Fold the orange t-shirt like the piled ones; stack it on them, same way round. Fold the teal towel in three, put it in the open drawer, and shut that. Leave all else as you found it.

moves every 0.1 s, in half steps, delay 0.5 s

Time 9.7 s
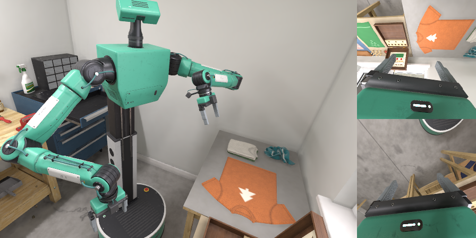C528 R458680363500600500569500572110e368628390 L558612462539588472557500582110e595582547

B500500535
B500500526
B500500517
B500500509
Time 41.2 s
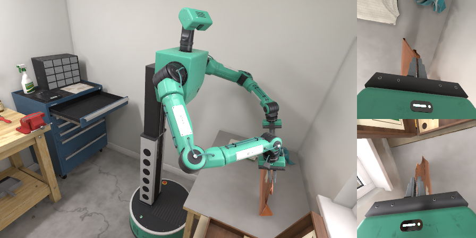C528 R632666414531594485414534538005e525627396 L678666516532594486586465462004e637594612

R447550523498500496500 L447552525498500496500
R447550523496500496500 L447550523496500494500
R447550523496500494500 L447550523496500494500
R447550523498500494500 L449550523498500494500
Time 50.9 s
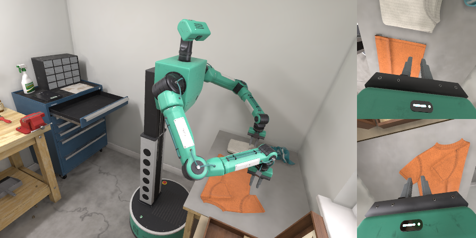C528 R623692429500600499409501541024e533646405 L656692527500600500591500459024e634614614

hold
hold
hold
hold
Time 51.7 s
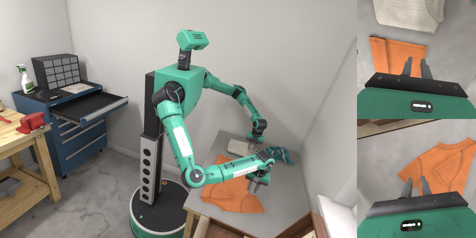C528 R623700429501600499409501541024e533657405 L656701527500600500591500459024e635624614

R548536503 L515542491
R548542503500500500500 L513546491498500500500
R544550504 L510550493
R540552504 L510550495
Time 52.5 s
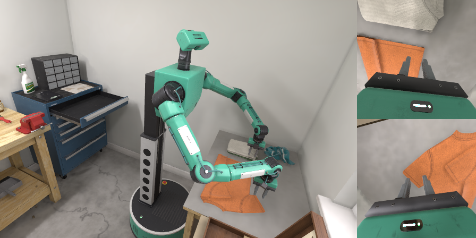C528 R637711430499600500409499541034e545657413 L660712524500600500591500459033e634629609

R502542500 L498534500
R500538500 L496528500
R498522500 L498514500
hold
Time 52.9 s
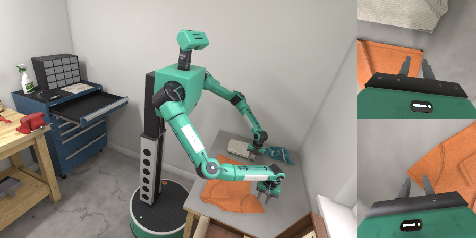C528 R644722430499600500409499541034e552657421 L662724523500600500591500459033e633635604

hold
hold
hold
hold
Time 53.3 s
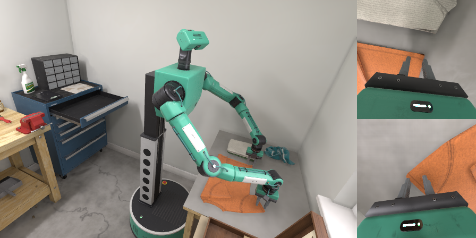C528 R645732430500600500409500541034e554658425 L662732522500600500591500459033e632638602

R496496500 L498496502
hold
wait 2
R498502500 L498502500
R496506500 L498508500
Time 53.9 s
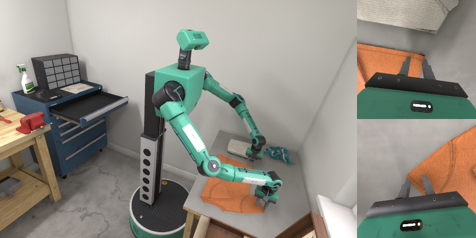C528 R645733430500600500409500541034e554658425 L662732522500600500591500459033e632638602

R496510500 L496512500
R496512498 L496512500
R496510500 L496510500
R496508500 L496508500
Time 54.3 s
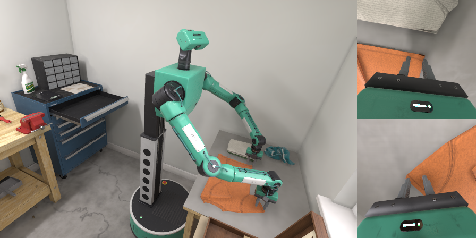C528 R645733430500600500409500541034e554658425 L662732523500600500591500459033e632638602

L496504500
R498500498 L498500500502498500500
hold
L498498500500500500500
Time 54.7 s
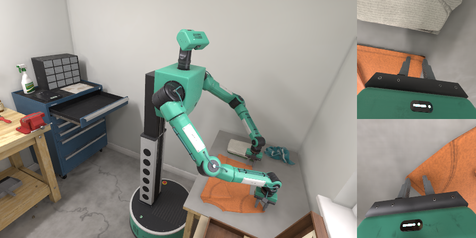C528 R645736430500600500409500541034e554659426 L662735523500600500591500459033e631639601

hold
hold
R498500502 L498500500
R498504500 L498502500
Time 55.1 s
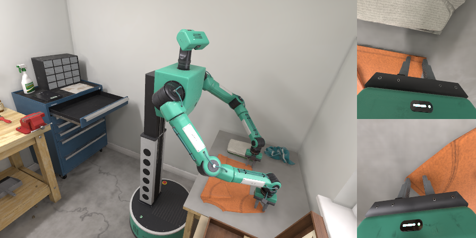C528 R645737429500600500409500541034e554659426 L662736523500600500592500460033e631640600

R498504500 L498504500
R498504500 L498504500
L498506500
R496504500502500500500 L498506500
hold
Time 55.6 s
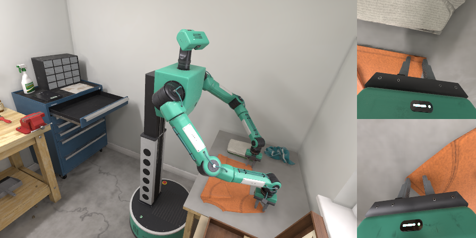C528 R645737429500600500409500541034e554659426 L662736523500600500591500460033e631640600

R498506500500500500500
hold
hold
R496504500500500500490 L498506500500500500490
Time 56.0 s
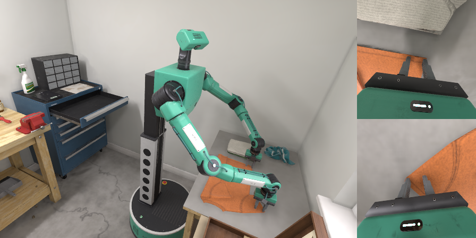C528 R645737429500600500409500541034e554659427 L662737523500600500591500460033e631641600

R496504500500500500490 L498504500500500500490
R498506500500500500490 L498504500500500500490
R498504500500500500490 L498506502500500500490
R496504502500500500490 L498504502500500500491
R496504502500500500493 L498504502500500500493
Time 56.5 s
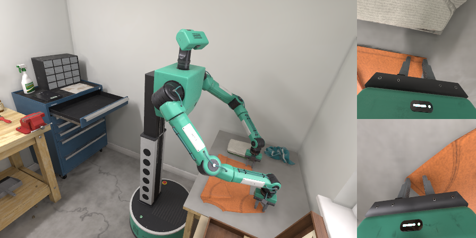C528 R645737429500600500409500541034e555659427 L662737523500600500591500460033e631641600

R496506500500500500494 L498504502500500500495
hold
R496504500
L498506502
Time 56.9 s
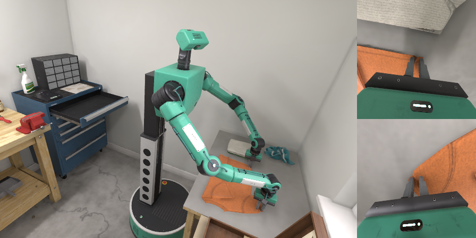C528 R645737429500600500409500541014e554659427 L662737522500600500591500459013e631641600

hold
hold
R496506500500500502495 L498504502
hold
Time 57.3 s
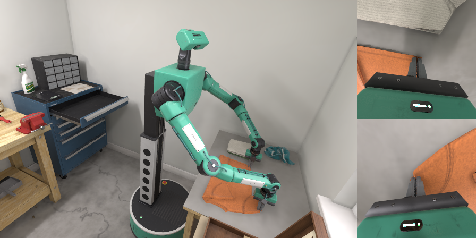C528 R645737430501600500409500541003e554659427 L662737522500600500591500459003e631641600

R496504500500500500500
hold
R496506500
L498506502
hold
R496504500 L498504502
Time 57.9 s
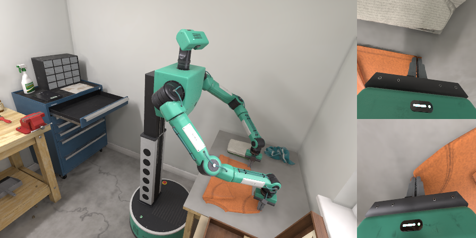C528 R645737430500600500409500541002e555659427 L662737522500600500591500459003e631641600

hold
R496506500
hold
hold
L498506502
R496504500
hold
R496506500 L498504502
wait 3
R496504500 L498506502
hold
hold
R496506500 L498504502
hold
hold
R496504500
L498506502
hold
R496506500
L498504502
hold
hold
R496504500
L498506502
hold
R496506500
L498504502
hold
hold
R496504500 L498506502
hold
hold
R496506500 L498504502
hold
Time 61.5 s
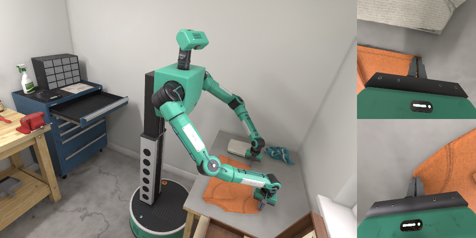C528 R645737430500600500409500541002e554659427 L662737522500600500591500459003e630641600

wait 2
R494494502 L498500502
R492480502498500498500 L496496502498500498500
R492470502498500496500 L496492502496500496500
R488466503498500496500 L494488502498500494500
R486466507498502496500 L494484502498500494500
R484466507498500494500 L494484502498500494500
R480466507498500494500 L494486504496500494500
R477464509498500496500 L492486504496500496500
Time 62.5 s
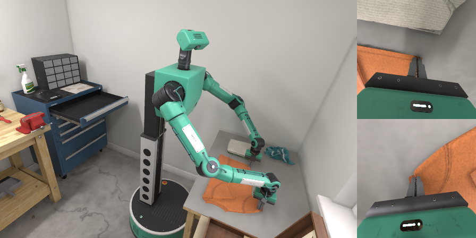C528 R644735430501600499409501541002e553660425 L662736523501600499591499459003e630641600

R473464511496500496500 L490486503496500494500
R471462512496500492500 L490486503496500492500
R463458514497500490500 L486488507497500490500
R455454519495500488500 L484486507495500488500
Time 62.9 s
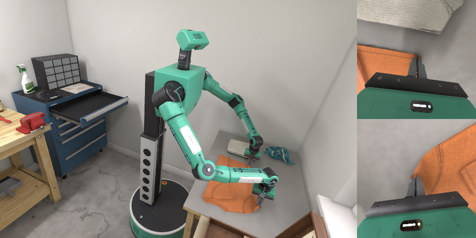C528 R642728431505600498409506541002e547661421 L661734523505600498591494459003e631640603

R447454523493500486500 L479484509493500486500
R438456527493500484500 L475486509493500484500
R434464528495500484500 L475490511493500484500
R432478528495500486500 L477492509493500484500
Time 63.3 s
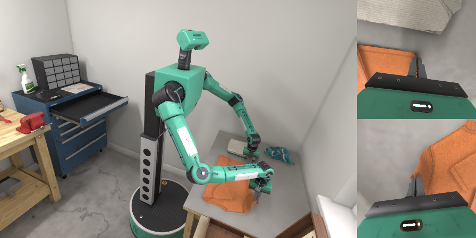C528 R636720433510599495409511541002e541662416 L659731524510599495591489460003e630639607

R434494528493500486500 L479496509493500484500
R436508528493500484500 L479500509493500484500
R438520529493500484500 L481504509493500484500
R438526527493500484500 L482504507493500484500
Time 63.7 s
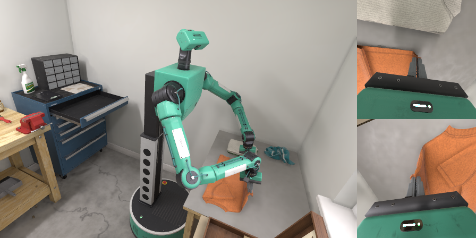C528 R625711439522597490411524540002e528664409 L655728526521597490589477461003e628638614

R443530525493500484500 L484506505493500484500
R451532523495500486500 L486506505493500484500e489510509
R459532518495500488500 L490506505495500486500e492510508
R463530516495500490500 L492506504495500490500
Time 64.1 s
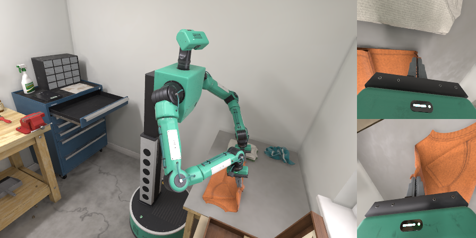C528 R613710444531594486414534538002e514666406 L651728527531594486586466462003e626639620

R467530514495500490500 L492506504495500490500
R471530512497500490500 L492506504497500490500
R475530511496500492500 L492508504496500492500
R477530509496500492500 L494506502496500492500
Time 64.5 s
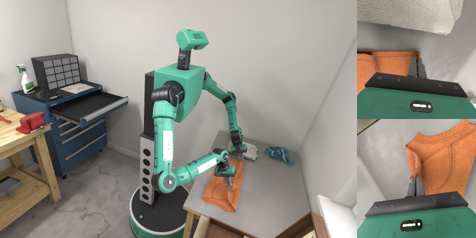C528 R601716449542589482419546536002e501669407 L648729529542589481581454464003e622642623

R481528509496500492500 L496506502496500492500
R484528507496500494500 L496506500496500494500
R486526505496500494500 L496506500498500494500
R486524505498500494500 L496506502498500494500
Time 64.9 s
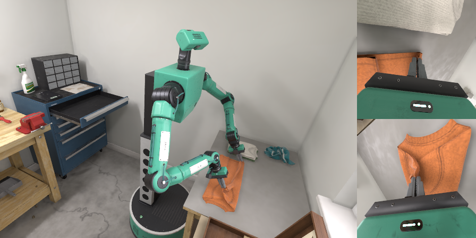C528 R593724453549585478423553535002e493672409 L646731529549584478577446466003e620645625

R492514504
R496506502
L500498500
hold
